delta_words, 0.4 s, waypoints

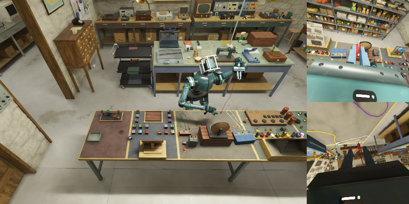R 758 1531 1338, 72 65 27, -34 -1 94, 31. L 856 1009 1338, -9 48 -87, -99 0 10, 11. Base. Camera 2500, -1 71 71, 100 2 0

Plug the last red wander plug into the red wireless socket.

R right 7 down 2 away 2 tipaway 0 L right 0 tipaway 0 close 11 B500500500
